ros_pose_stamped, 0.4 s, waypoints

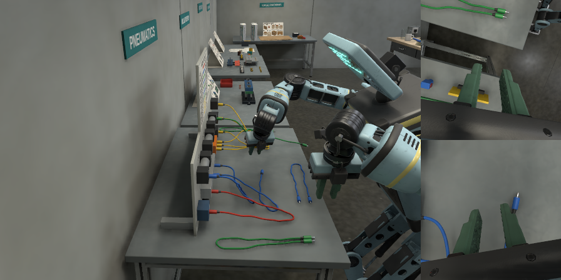R 550 -143 126, 14 -49 -86, -97 -24 -1, 27. L 407 416 277, 2 -25 -97, -100 -5 -1, 26. Base. Camera 655 1172 761, 6 -91 -40, -100 -6 -2
right_pose: {position: {x: 0.5499, y: -0.1431, z: 0.1259}, orientation: {x: 0.758, y: -0.595, z: 0.214, w: 0.158}}
right_gripper: {position: 0.0267}
left_pose: {position: {x: 0.4069, y: 0.4159, z: 0.2773}, orientation: {x: 0.719, y: -0.683, z: 0.095, w: 0.084}}
left_gripper: {position: 0.0256}
base: {forward: 0.0000, left: 0.0000, turn_left: 0.000}

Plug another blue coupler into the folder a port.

right_pose: {position: {x: 0.5137, y: -0.1685, z: 0.0569}, orientation: {x: 0.636, y: -0.729, z: 0.170, w: 0.190}}
left_pose: {position: {x: 0.4071, y: 0.4159, z: 0.2773}, orientation: {x: 0.719, y: -0.683, z: 0.095, w: 0.085}}
base: {forward: 0.0001, left: 0.0000, turn_left: 0.000}
